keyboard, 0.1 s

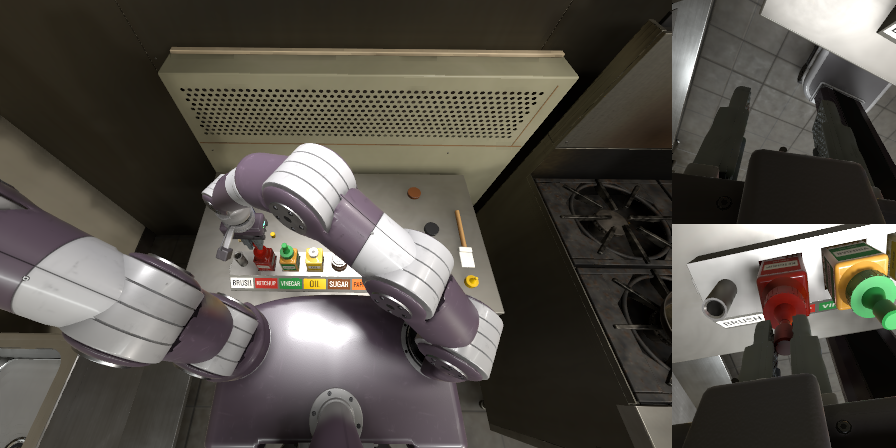R -216 638 305, 0 100 1, 100 0 -2, 14. L -453 613 162, 1 100 0, 97 -1 26, 49. Base. Head 0 60. Camera 1686, 0 87 50, 100 0 0

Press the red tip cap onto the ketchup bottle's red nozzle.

R> f3 x14
